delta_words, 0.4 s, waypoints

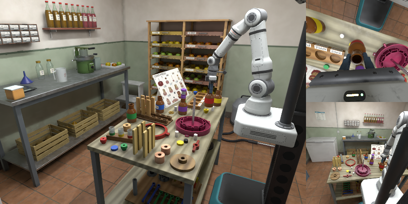R 433 449 1424, 0 100 -1, -9 -1 -100, 38. Base. Camera 647, 0 35 93, 100 0 0

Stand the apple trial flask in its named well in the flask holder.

R left 8 up 9 away 48 cw 26 close 8 B500500500
